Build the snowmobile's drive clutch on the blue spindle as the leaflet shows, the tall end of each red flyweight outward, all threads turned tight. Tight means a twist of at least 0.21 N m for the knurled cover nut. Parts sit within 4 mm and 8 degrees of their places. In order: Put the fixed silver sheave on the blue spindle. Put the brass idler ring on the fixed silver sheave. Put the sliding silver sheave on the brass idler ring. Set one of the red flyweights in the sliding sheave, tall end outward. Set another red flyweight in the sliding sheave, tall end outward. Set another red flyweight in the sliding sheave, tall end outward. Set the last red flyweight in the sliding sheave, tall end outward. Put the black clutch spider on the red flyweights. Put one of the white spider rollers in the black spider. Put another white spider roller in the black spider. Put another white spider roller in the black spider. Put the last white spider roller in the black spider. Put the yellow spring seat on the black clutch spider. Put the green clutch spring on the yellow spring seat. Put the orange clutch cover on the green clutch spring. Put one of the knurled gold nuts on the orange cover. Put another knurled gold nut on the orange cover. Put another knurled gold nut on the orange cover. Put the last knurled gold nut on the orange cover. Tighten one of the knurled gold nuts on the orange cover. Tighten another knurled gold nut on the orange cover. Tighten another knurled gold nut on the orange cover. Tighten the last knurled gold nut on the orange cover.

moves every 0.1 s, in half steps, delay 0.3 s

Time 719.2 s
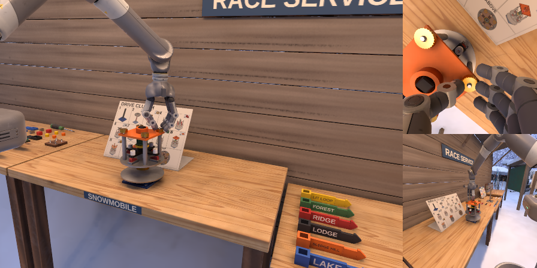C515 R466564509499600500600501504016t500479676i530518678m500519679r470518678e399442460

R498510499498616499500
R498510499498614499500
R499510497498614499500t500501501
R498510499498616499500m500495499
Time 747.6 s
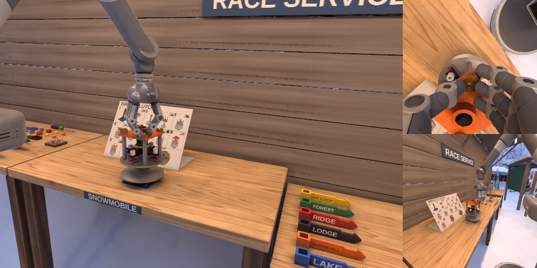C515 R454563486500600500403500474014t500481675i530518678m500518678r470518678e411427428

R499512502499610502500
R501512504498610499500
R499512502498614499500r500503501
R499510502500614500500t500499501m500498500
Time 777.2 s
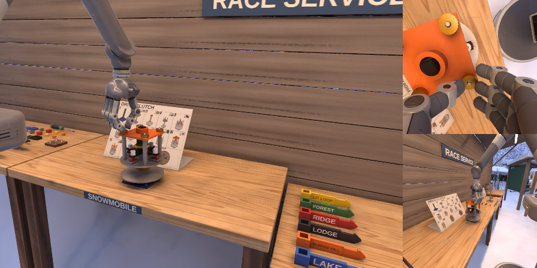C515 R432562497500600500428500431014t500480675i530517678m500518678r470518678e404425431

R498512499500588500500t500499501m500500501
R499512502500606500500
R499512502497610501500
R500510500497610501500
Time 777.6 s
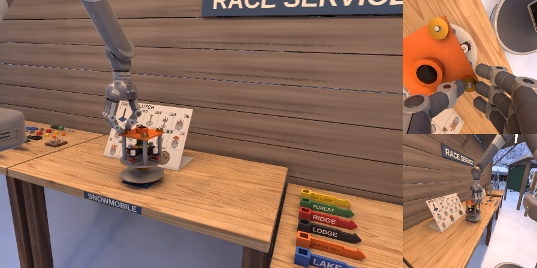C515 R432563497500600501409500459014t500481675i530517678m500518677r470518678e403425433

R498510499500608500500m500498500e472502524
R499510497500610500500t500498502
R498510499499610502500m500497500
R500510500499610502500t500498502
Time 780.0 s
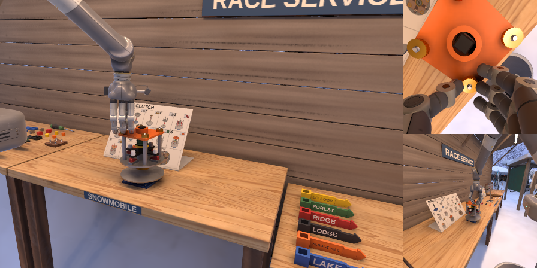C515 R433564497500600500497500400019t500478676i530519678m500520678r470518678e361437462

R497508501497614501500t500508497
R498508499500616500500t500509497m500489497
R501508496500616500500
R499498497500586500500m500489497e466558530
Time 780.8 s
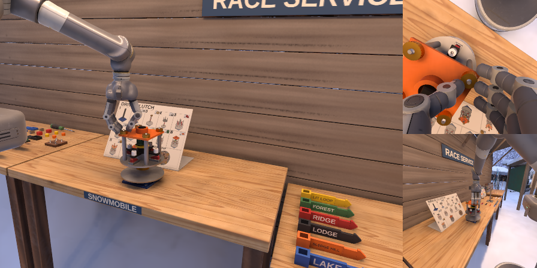C515 R432563497500600500400500494007t500482675i530519678m500513677r470518678e342459475

Rt500495502m500507502
Rt500495502m500507502
R500492500t500496501
R500478500e495498496
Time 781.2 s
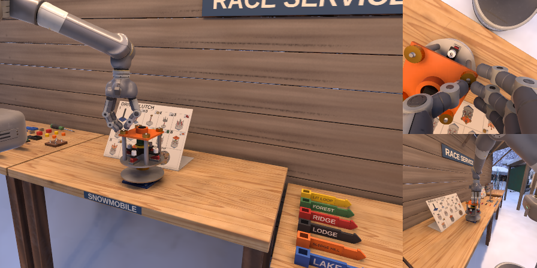C515 R432562497500600499400500494007t500483675i530519678m500513677r470518678e341460475

R500476500e492502499
Re496504501
hold
hold
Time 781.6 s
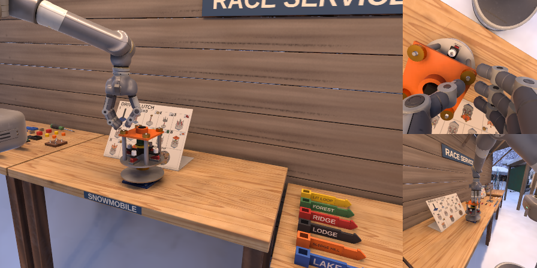C515 R432558497500600500400500494014t500480676i530519678m500518678r470518678e340460475

hold
Rt500496502i500507502m500505502r500507502
Rt500481506i500524505m500524506r500524505
Rt500454507i500574497m500544505r500574497
Rt500438500i500583487m500559499r500583487
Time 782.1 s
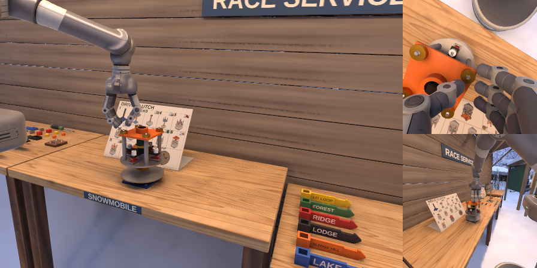C515 R432558497500600499400500494015t500480676i530519678m500518678r470519678e340460475

Rt500446494i500572475m500547495r500573475
Rt500468492m500530493
Rt500484494i500518487m500513496r500519486
Rt500492497i500508493
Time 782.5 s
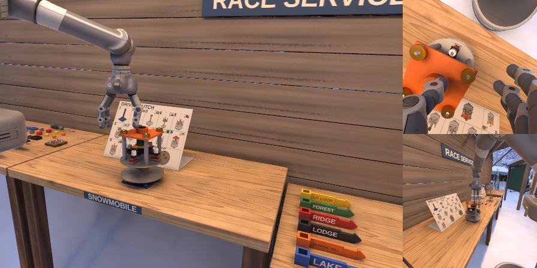C515 R432558497500600499400500494115t500433683i530596676m500571684r470596676e340460475

Rt500497498m500500499
R500496500t500507499m500490500
R500490500t500511500m500488500
R502484501502498501500t500511500i500501500m500489500
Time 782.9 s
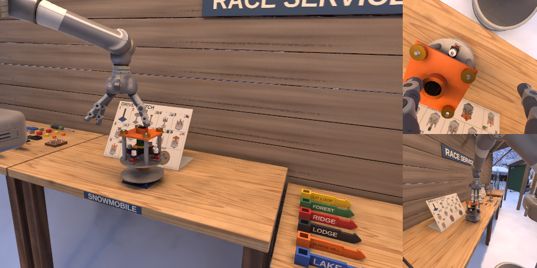C515 R432558497500600499400500494152t500408676i530623658m500590678r470624658e340460475

R503482499502494501500t500509500m500489500
R505482498500490500500t500508500m500489500
R508484496498484499500t500506500m500489500
R510486495500478500500t500506499m500489499
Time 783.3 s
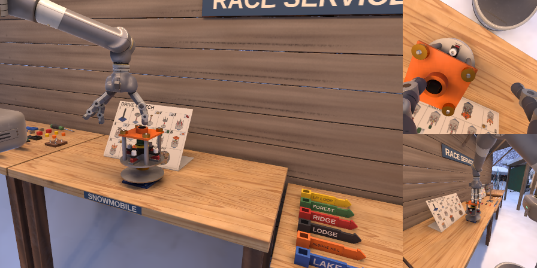C515 R432556497500600500400500493133t500420676i530626656m500576678r470625657e341458474

R514488492500474500500t500507499m500489499
R518488492500470500500t500508499m500488500
R522488491500468500500t500509500m500487501
R525490490500468500500t500509500m500487497
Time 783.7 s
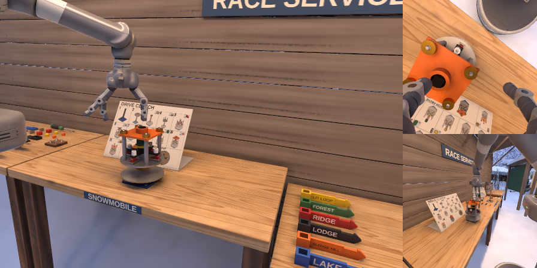C515 R434552496500600500402500479110t500428676i530625657m500562678r470625657e343453472

R526494488500466500500t500509500m500488491
R526498488500466500500t500509500m500488485
R528502487500468500500t500510500m500489486
R528506487500468500500t500510500m500490491
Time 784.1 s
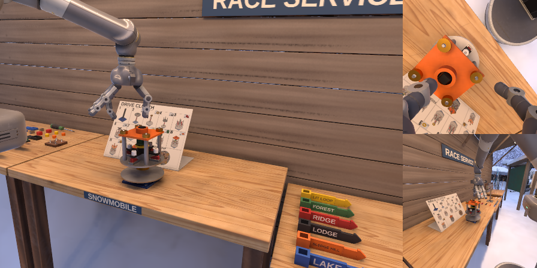C515 R439550494500600500411500455085t500438676i530625657m500546676r470625657e350448469

R528508487500468500500t500511494m500497496
R528512487501468498500t500512489m500497499
R526516488501470498500t500512485
R523520489500470500500t500513487
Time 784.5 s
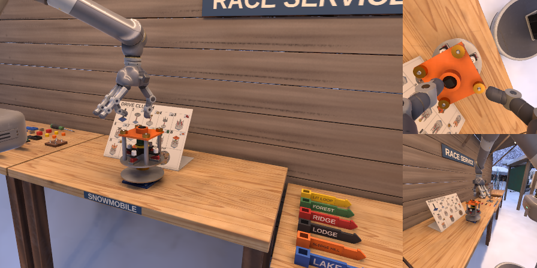C515 R445551491499600500425499433059t500449676i530625657m500531661r470625657e358444468

R523522489500468500500t500507496m500497499
R521522490500468500500t500502503i500497503m500490497r500497502
R518520492500470500500t500497501i500500499m500500501r500500499
R515520495500474500500t500500497i500501499m500503501r500501499
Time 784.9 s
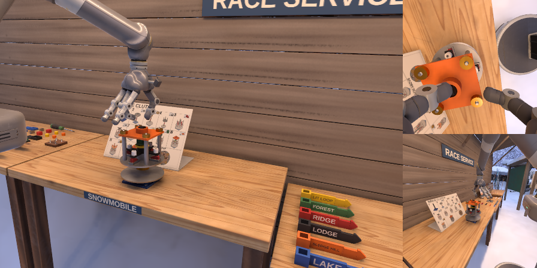C515 R451555489500600500444500417041t500465660i530625657m500530660r470625657e365443467

R512520496501478498500t500501496i500502498
R508520496501484498500t500502497
R503520497500490500500t500504498m500499499
R501518498500494500500t500502500m500501500
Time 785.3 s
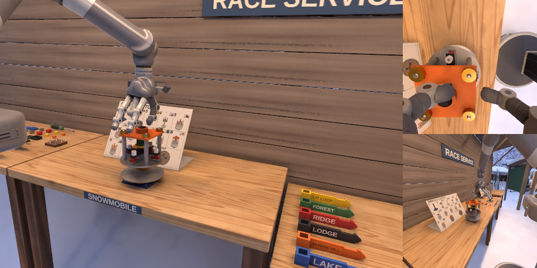C515 R455560487500600500464500407039t500466659i530625657m500528660r470624657e371443467

R503516499m500501500
R501510498
hold
hold
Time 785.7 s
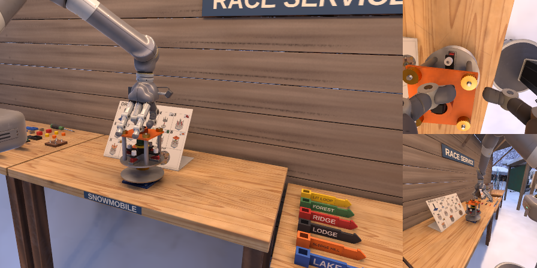C515 R456564487500600500471500404037t500468658i530625657m500529660r470625657e373444468

hold
R502510501t500505500m500496500
R502520501
R502522501m500496500
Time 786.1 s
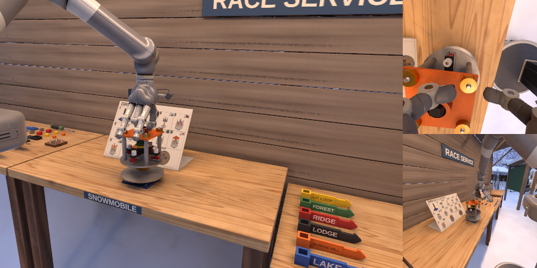C515 R456565486500600500471500404038t500468658i530625657m500530660r470625657e373444469

R500516500t500503500m500496500
Rm500496501
R501502498t500503500m500496501
Rt500503500m500495500
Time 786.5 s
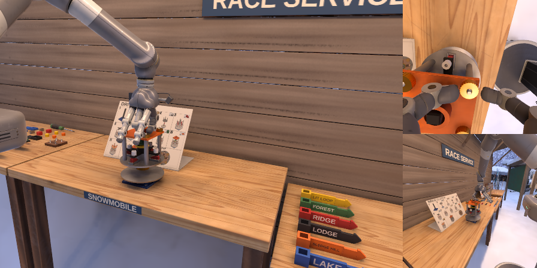C515 R456569487500600500471500404029t500473658i530625657m500525660r470625657e374446470

Rt500504500m500495500
Rt500499499m500499499
Rt500504497i500497503m500492496r500497503
Rt500509495i500493506m500485492r500493506
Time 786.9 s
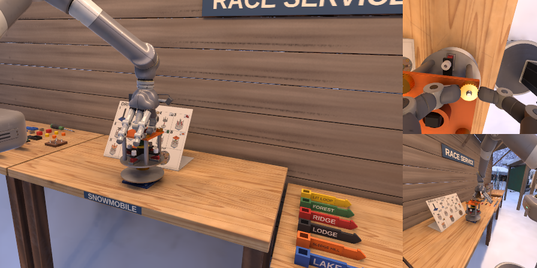C515 R456569486500600500471500404022t500475659i530625657m500521661r470625657e374446470

Rt500512494i500493506m500480489r500493506
Ri500492506r500492506
Rt500513494i500492506m500480489r500492506
Ri500492506r500492506
R500500500502502501500i500492505r500492505
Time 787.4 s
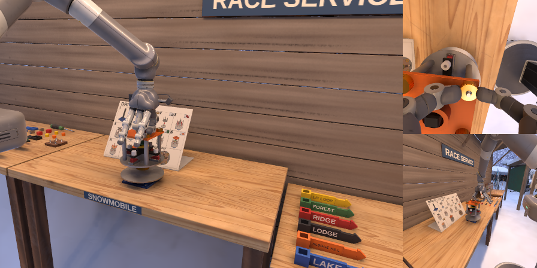C515 R456569486500600500471500404019t500476657i530618662m500519659r470618663e374446470

R500500500502512501500i500492505r500492505
R500500500500524500500i500492505r500493504
R497500501498538499500i500492504r500493504
R497500501499546502500
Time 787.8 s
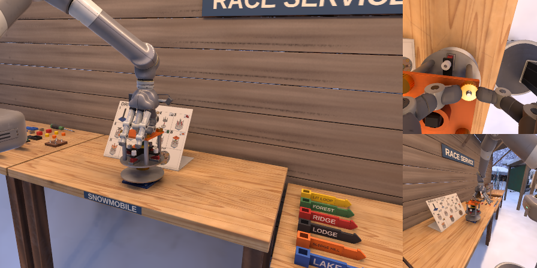C515 R456569486500600501469501405019t500477657i530608670m500519660r470608670e374446470

R499500502500548500500i500496502r500495502
R504500501500544500500i500495502
R501500503500526500500m500479488r500497501
R501502503500510500500r500496502
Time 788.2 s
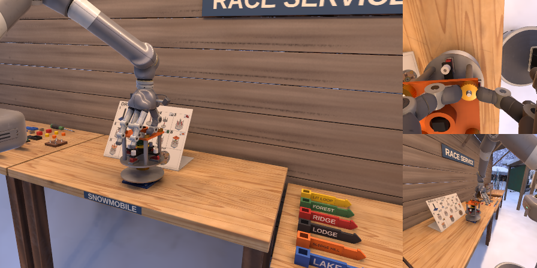C515 R455569486500600500439500420019t500477658i530599674m500519660r470600674e371450474

hold
hold
R501502503500518500500
R501502503500530500500
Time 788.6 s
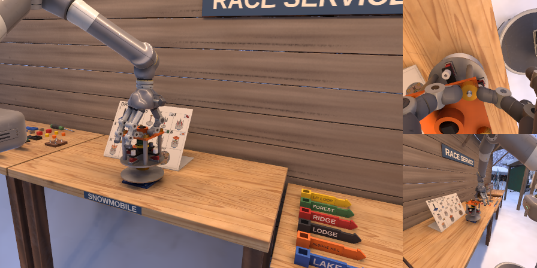C515 R455569486500600500431500428019t500477657i530595676m500520660r470596676e370452475

R501502503500522500500
hold
hold
R501504504499516502500
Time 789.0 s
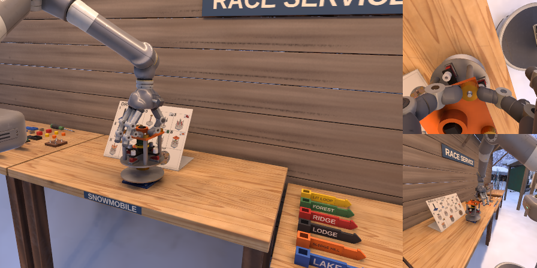C515 R456569486500600500422500437020t500477657i530595676m500521661r470594677e368454476

R501504504499528502500
R498504506500520500500t500511495m500477486
hold
hold
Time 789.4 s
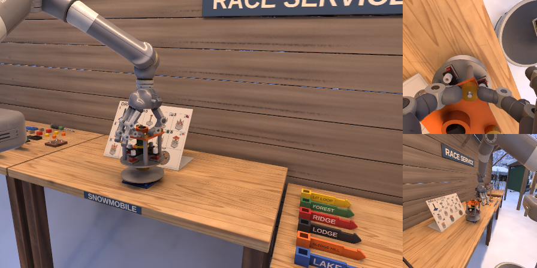C515 R456569486500600500417500444020t500477657i530595676m500521661r470594677e368455477

R499504508500510500500
R499504508500520500500
hold
R499502508501506503500
